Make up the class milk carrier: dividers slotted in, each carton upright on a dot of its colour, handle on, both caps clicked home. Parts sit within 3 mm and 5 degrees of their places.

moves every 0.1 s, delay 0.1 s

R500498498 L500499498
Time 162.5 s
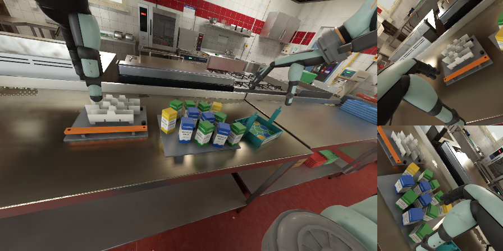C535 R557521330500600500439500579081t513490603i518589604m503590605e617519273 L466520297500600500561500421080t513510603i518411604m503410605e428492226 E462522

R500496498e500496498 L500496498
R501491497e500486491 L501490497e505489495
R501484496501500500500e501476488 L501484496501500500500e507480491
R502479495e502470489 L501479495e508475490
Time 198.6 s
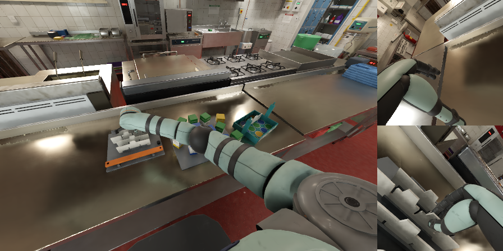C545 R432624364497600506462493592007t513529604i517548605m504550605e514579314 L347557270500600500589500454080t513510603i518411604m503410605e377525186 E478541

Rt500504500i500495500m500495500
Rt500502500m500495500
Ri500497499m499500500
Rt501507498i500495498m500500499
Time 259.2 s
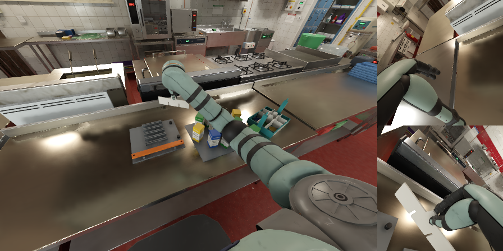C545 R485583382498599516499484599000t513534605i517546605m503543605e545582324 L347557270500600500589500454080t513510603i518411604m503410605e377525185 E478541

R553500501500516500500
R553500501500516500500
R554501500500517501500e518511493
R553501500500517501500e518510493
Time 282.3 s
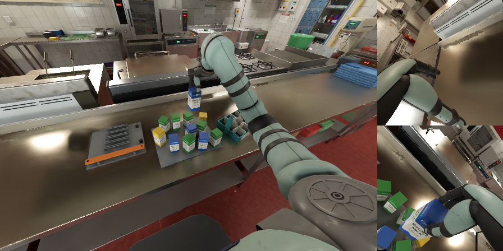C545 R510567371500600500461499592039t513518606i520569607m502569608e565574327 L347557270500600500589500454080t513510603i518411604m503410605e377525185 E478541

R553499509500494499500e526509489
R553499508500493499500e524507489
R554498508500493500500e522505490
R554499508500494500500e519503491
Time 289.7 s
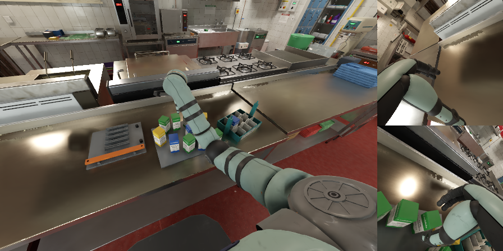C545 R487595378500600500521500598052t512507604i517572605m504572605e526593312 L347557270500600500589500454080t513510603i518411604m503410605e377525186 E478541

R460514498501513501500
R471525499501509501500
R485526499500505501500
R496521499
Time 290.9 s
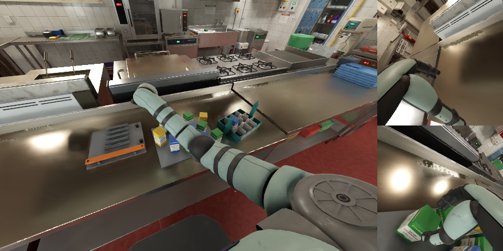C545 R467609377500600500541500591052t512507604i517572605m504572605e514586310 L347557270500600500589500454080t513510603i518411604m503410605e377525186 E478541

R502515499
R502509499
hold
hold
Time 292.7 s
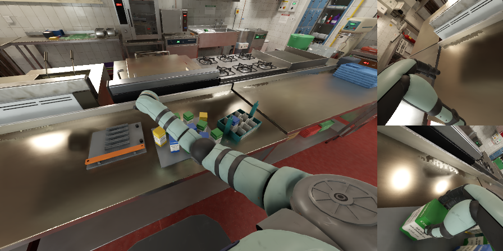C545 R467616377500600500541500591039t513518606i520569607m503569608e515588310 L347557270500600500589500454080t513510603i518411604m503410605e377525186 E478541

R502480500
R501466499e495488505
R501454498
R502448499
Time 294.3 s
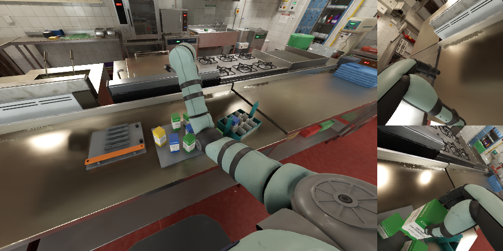C545 R509577384499600500561501579039t512518606i520569607m503570608e521583316 L347557270500600500589500454080t513510603i518411604m503410605e377525185 E478541

R551498507500508500500e527504509
R551498507500508500500e526502509
R551499507500508500500e521501507
R549499507501508500500e517499505
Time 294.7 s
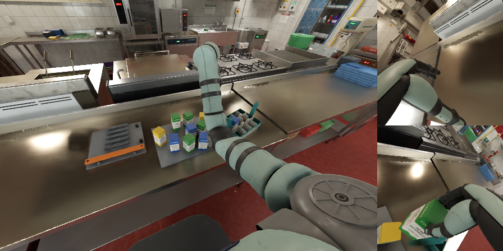C545 R531577388499600500570501571039t512518606i520569607m503570608e531584320 L347557270500600500589500454080t513510603i518411604m503410605e377525185 E478541

R547502507501507499500e519500504
R542511506500506499500e524506502
R535520504500506499500e525512499
R521522502e519513496
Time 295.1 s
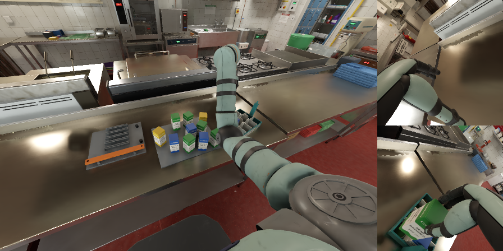C545 R552580391499600500578500563039t512518606i520569607m503570608e540585322 L347557270500600500589500454080t513510603i518411604m503410605e377525185 E478541

R508518500500501500500
R502509499
hold
hold
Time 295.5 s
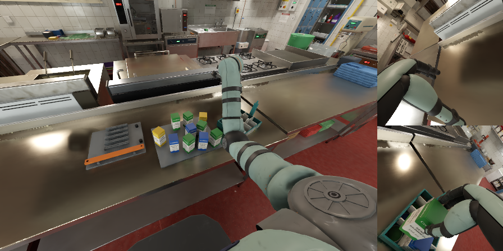C545 R557588392500600500580500560039t512518606i520569607m503570608e545590320 L346557270500600500589500454080t513510603i518411604m503410605e377525185 E478541

hold
R500507499500501499500
R500517499499503499500
R500525499
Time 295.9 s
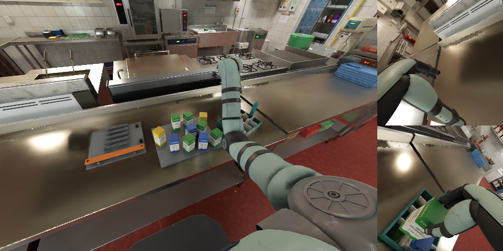C545 R557590392501600500580500560039t512518606i520569607m503570608e545591319 L347557270500600500589500454080t513510603i518411604m503410605e377525185 E478541

R500529499
R501527498
R502522498e511511493
R502519499e510508494
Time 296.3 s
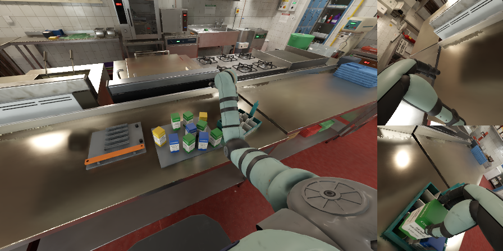C545 R556602392501600499581500558039t512518606i520569607m503570608e547597315 L347557270500600500589500454080t513510603i518411604m503410605e377525185 E478541

R501518499e506506495
R500517499
R499516499
R500512499
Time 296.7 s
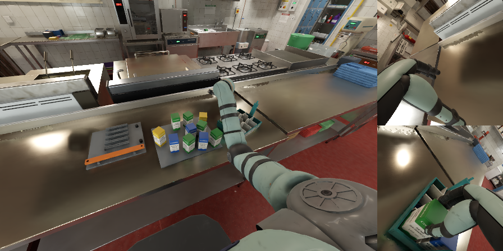C545 R557612392501600499581500558039t512518606i520569607m503570608e551600313 L346557270500600500589500454080t513510603i518411604m503410605e377525185 E478541

R501508499
R501503499
hold
hold
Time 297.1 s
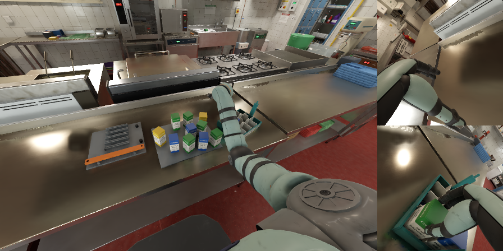C545 R556616392501600499581500558039t512518606i520569607m503570608e552602312 L347557270500600500589500454080t513510603i518411604m503410605e377525186 E478541

hold
Rt497488499i500506500m500504500
Rt497487499i500508499m500506500
Rt497487499i501509499m500508500
R501500499t498486498i500503499m500503499
Rt499494499i498499500
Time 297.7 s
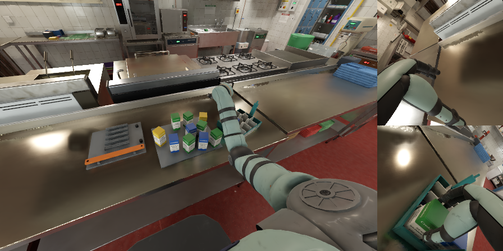C545 R556616392501600499581500558056t510507605i521576607m503575608e552602312 L346557270500600500589500454080t513510603i518411604m503410605e377525186 E478541

Rt500499500i498499500
Rt500503500m501499499
Rt500503500i499500499
Rm500500499
Rt500501500m500499499
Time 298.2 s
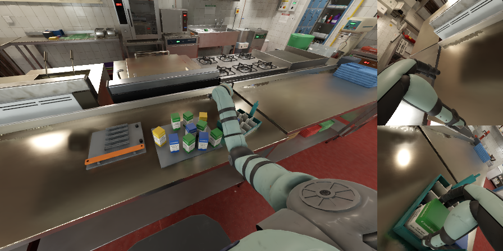C545 R556616392501600499581500558059t509504604i519576606m504575607e552602312 L346557270500600500589500454080t513510603i518411604m503410605e377525186 E478541

Rt500501500i499499500
hold
R501497499t504501500i500498500m500498499
R501490499i500499500m500499500
R499481500t503507500i500496500m500497499
R491471499t501500500i500501500m500499500
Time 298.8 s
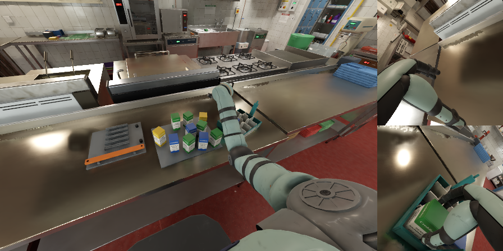C545 R556615392501600499581500558056t512505604i518574606m503573605e551601312 L346557270500600500589500454080t513510603i518411604m503410605e377525185 E478541

R481465498t501506500i500496500m500497500
R468473497500499500500t500498500i500499500m500501500e476487507
R458484496500498500500m500501500
R453492496
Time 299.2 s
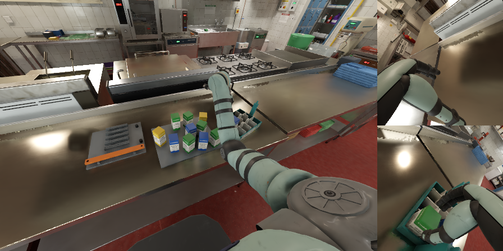C545 R547602392501600499581500559049t513509605i518571606m504571605e543596315 L346557270500600500589500454080t513510603i518411604m503410605e377525186 E478541

R451497497501498500500
R452499496
R453499496500499501500
R456499497500498501500e479488499
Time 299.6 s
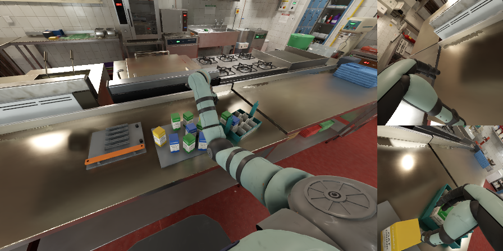C545 R526601390501600500579499561053t512507604i518571606m503572605e529593314 L347557270500600500589500454080t513510603i518411604m503410605e377525185 E478541

R459500497e483489500
R464504497501499501500e484490499
R469509497
R480513498500499501500
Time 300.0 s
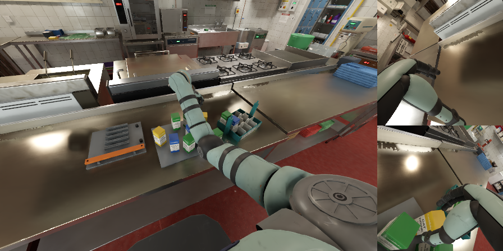C545 R507602389501600500578499562053t512507604i518571606m503572605e521588313 L347557270500600500589500454080t513510603i518411604m503410605e377525185 E478541

R491515498
R498509499
hold
hold
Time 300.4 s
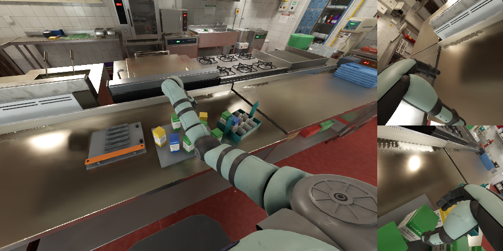C545 R500608388500600500578500563053t512506604i518571606m503572605e519588312 L347557270500600500589500454080t513510603i518411604m503410605e377525185 E478541

hold
hold
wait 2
R503498500
hold
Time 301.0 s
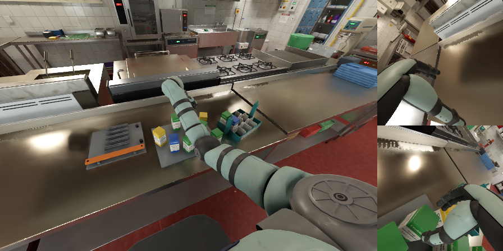C545 R500608388500600500578500563053t512506604i518571606m503572605e519588312 L347557270500600500589500454080t513510603i518411604m503410605e377525185 E478541

hold
hold
R501507499
R500515499
R501517499
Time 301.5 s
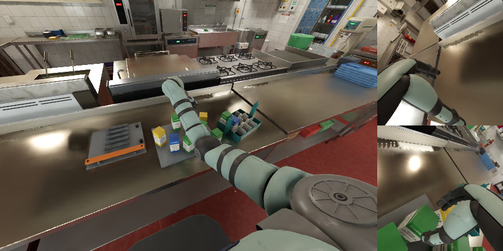C545 R501609388500600500578500563053t512506604i518571606m503572605e519589312 L347557270500600500589500454080t513510603i518411604m503410605e377525186 E478541

R501516499
R501509499
hold
hold
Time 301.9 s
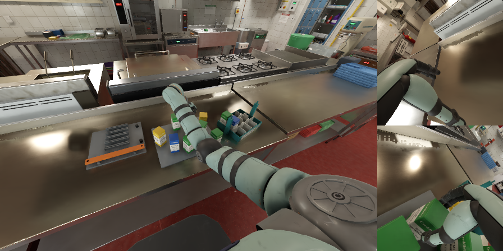C545 R500616388500600500578500563053t512506604i518571606m503572605e520591311 L347557270500600500589500454080t513510603i518411604m503410605e377525185 E478541

Rt501507500i500494500m500494500
Rt502512501i501494501m499496502
Rt501512501m499496502
Rt501511500i502496501m500496501
Rt501513499i501495501m500495501
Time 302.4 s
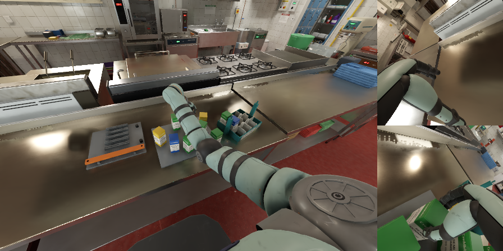C545 R500616388500600500578500563041t513514605i518568606m503569607e520591311 L347557270500600500589500454080t513510603i518411604m503410605e377525185 E478541

Rt501514499i501494500m500494500
Rm500493500
Rt500514498
Rt500514498
Rt499514499
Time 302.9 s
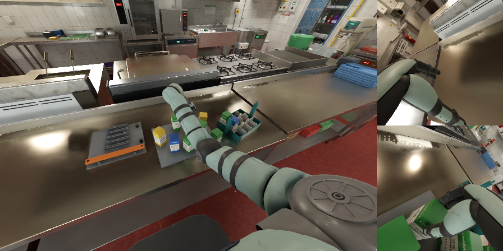C545 R500616388500600500578500563039t514516606i520567607m503568608e520591311 L347557270500600500589500454080t513510603i518411604m503410605e377525186 E478541

R502500499
hold
R502498499
R502491499
R502480499
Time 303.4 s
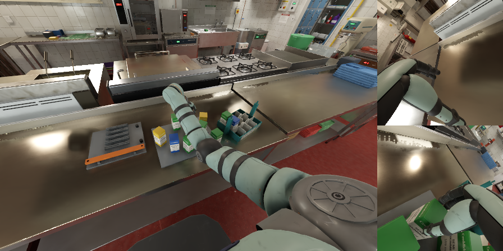C545 R500615388500600500578500563039t513516607i520567607m503568608e520591311 L347557270500600500589500454080t513510603i518411604m503410605e377525186 E478541

R501464499
R501451499e491479508
R501445499e490474510
R502445499e489472509
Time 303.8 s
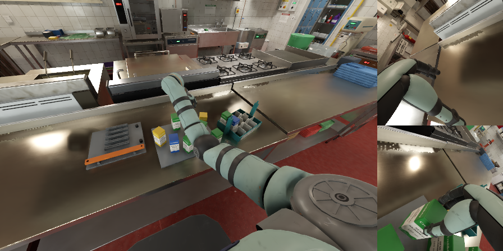C545 R500602388500600500578500563039t513516607i520568607m503568608e517586312 L347557270500600500589500454080t513510603i518411604m503410605e377525185 E478541

R505446498e490472508
R511448497
R526459493
R541472489
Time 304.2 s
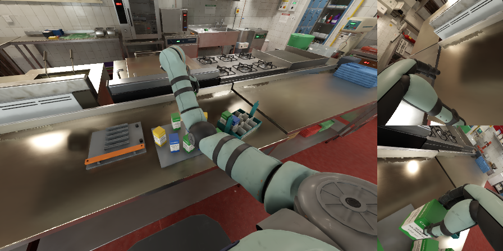C545 R503578388500600500578500563039t513516607i520568607m503568608e513574316 L347557270500600500589500454080t513510603i518411604m503410605e377525185 E478541

R549486487500501500500
R552495487
R553499487
R554500486499501499500e514515500
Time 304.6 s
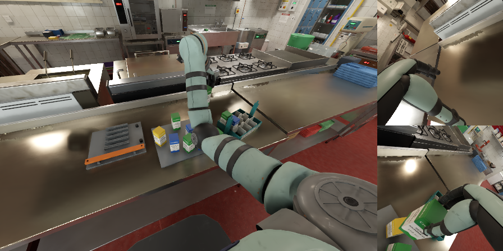C545 R522571383499600501578500563039t513516607i520568607m503568608e517578316 L347557270500600500589500454080t513510603i518411604m503410605e377525185 E478541

R553500486e514512500
R553499486500501499500e517511502
R554499486e522510504
R553501486500501500500e523509505
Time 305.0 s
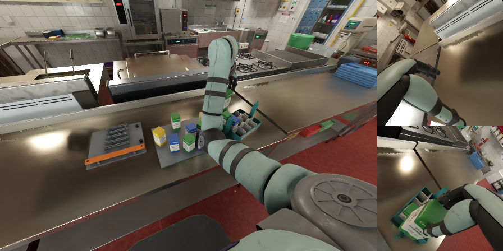C545 R545571377499600501579500562039t513516607i520568607m503568608e523584317 L347557270500600500589500454080t513510603i518411604m503410605e377525185 E478541

R551505487e522510503
R547511488499501499500
R536523491
R522533494
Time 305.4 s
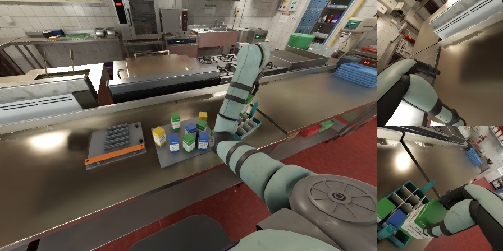C545 R567574372499600500579500561039t513516607i520568607m503568608e533589318 L346557270500600500589500454080t513510603i518411604m503410605e377525185 E478541

R511530496
R504522498
R500511499
R500502499
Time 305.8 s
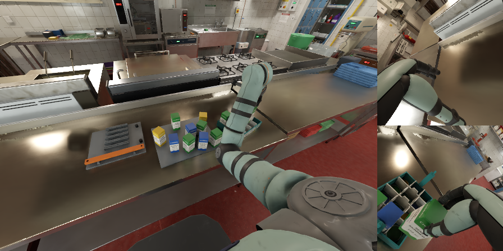C545 R573587371500600500579500561039t513516607i520568607m503568608e539599312 L346557270500600500589500454080t513510603i518411604m503410605e377525185 E478541

hold
hold
R501506500499502500500
R502515501498504500500e506507494
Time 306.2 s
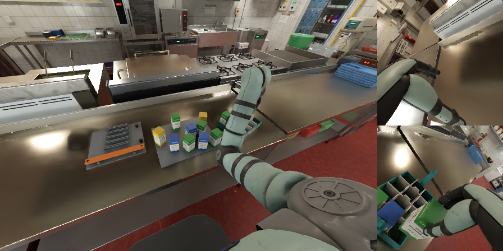C545 R573588371500600500579500561039t513516607i520568607m503568608e539600311 L346557270500600500589500454080t513510603i518411604m503410605e377525185 E478541

R502524501e510514489
R501530500e510518484
R501528499e509516485
R501522499
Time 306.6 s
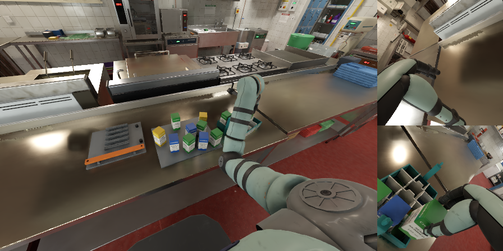C545 R573599371500600498582501558039t513516607i520568607m503568608e543606307 L346557270500600500589500454080t513510603i518411604m503410605e377525185 E478541

R501520499
R501518498
R501517498
R500517498
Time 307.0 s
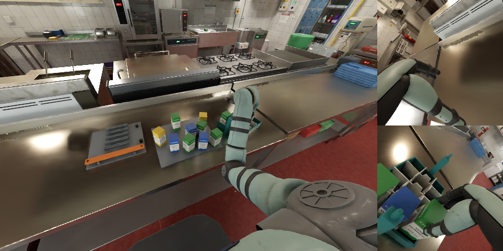C545 R573609371500600498581501558039t513516607i520568607m503568608e546611301 L346557270500600500589500454080t513510603i518411604m503410605e377525186 E478541

R500513498
R501508499
hold
hold
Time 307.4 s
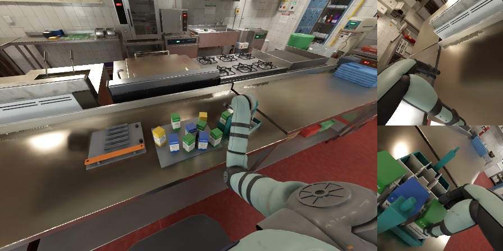C545 R573616371500600498581501558039t512516607i520568607m503568608e547614297 L346557270500600500589500454080t513510603i518411604m503410605e377525186 E478541

hold
Rt498494499i500505500m500504500
Rt498489499i500508500m500508500
Rt498486498i500509499m500508500
R501500499t498486498i500504499m500504499
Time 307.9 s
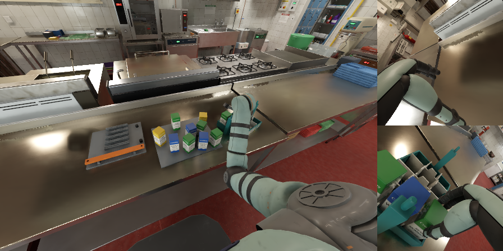C545 R573616371500600498581501558047t511512606i520571607m503571608e547614298 L346557270500600500589500454080t513510603i518411604m503410605e377525186 E478541

Rt498491498i499501499
Rt499498499i498500500
Rt500503499i498499499m501500498
Rt500504500
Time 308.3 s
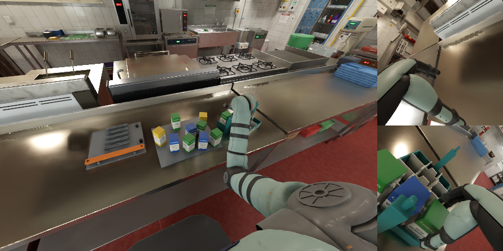C545 R573616371500600498581501558062t509500604i519576606m503575607e547614297 L346557270500600500589500454080t513510603i518411604m503410605e377525186 E478541

Rt500503500
Rt500502500m500499499
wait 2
R501490500t503502500i500498500m500498500
R500480500t503504500i500497500e497492511
R497468498500499500500t503501500i500498500
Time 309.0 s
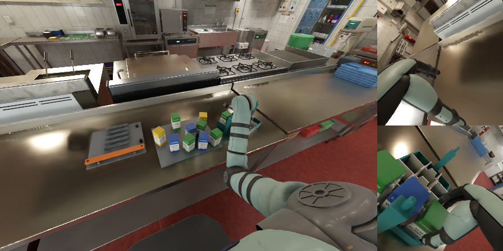C545 R573615371500600498581501558056t510505604i518574605m504574605e547613298 L346557270500600500589500454080t513510603i518411604m503410605e377525186 E478541

R492460496500497500500t501500500
R479465493500492500500
R466474490500487500500
R459485487500484500500e476499493
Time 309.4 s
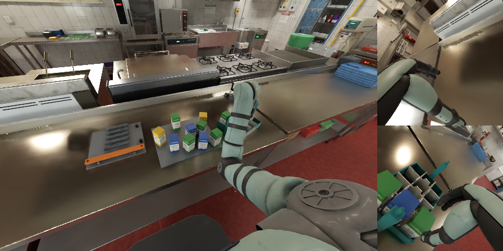C545 R568600369500600498578501563053t513507604i518572605m504572605e540608304 L346557270500600500589500454080t513510603i518411604m503410605e377525186 E478541

R456495487500483500500e479504487
R456499487500483501500e482505485
R456499487500483501500e489506486
R456500487500483501500e495506488
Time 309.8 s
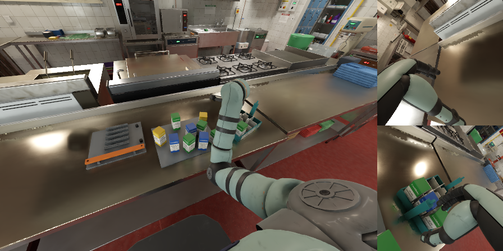C545 R549596364501600499559500581053t513507604i518572605m504572605e530609299 L347557270500600500589500454080t513510603i518411604m503410605e377525186 E478541

R455501487499483501500e496506490
R455500487499483501500e497504491
R455500487500483501500e498503493
R455499486500482501500e498503495
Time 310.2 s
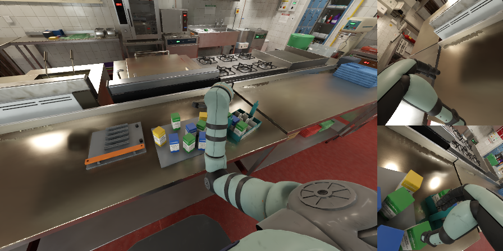C545 R528596358501600499536500593053t513507604i518572605m504572605e529611294 L347557270500600500589500454080t513510603i518411604m503410605e377525186 E478541

R456500486500482501500e497502496
R455500487499483502500e496500497
R455500487499483502500e498498500
R456501487500483501500e503498504
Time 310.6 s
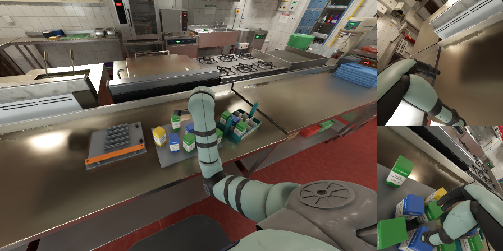C545 R508596352501600500510500599053t513507604i518572605m504572605e527612292 L347557270500600500589500454080t513510603i518411604m503410605e377525186 E478541

R458504487500483501500e508499509
R463513489499485502500e519500512
R470522491499488501500e528501513
R483524494500493501500e532500514
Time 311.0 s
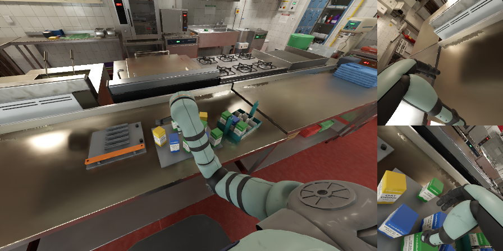C545 R489599347501600500486500599053t513507604i518572605m504572605e531611295 L347557270500600500589500454080t513510603i518411604m503410605e377525186 E478541

R495521497e530499513
R501512499e518499508
Re507499503
R501500499499500501500
